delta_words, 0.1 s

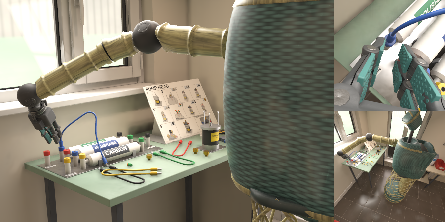R -465 412 1599, 17 82 55, 96 -1 -28, 24. Base. Camera 1316, 0 19 98, 100 2 0

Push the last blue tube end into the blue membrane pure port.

R right 15 up 10 near 7 tipnear 1 ccw 1 open 8 B500500500
